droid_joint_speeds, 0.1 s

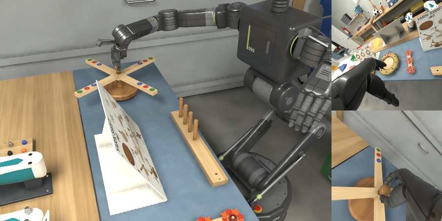R joints 80 47 -74 73 46 -111 115, 547 -447 154, 0 0 -100, -14 -99 0, 30, tips 15 24 125, 24 68 126, 6 69 126, -10 42 56, -22 41 51. L joints 102 92 -59 115 83 -97 37, 363 464 383, 0 0 -100, -96 -29 0, 96, tips 15 12 123, 21 -106 124, 4 -106 125, -13 -107 122, -28 -104 102. Torso joints 261. Base. Camera 989 866 852, -39 -72 -58, -88 47 0

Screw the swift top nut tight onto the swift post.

[-0.12, 0.63, -0.01, 0.87, -0.11, 1.04, -1.43, 0.66, 0.000, 0.000, 0.000, 0.000, 0.000, 0.000, 0.000, 0.010, 0.002, 0.000, 0.000, 0.000, 0.000, 0.000, 0.000, 0.00, 0.00, 0.00, 0.00, 0.00, 0.01, 0.00, 0.00, 0.000, 0.000, 0.000, 0.000, 0.000, 0.000, 0.000, 0.000, 0.000, 0.000, 0.000, 0.000, 0.000, 0.000, 0.000, 0.001, 0.000, 0.000, 0.00]
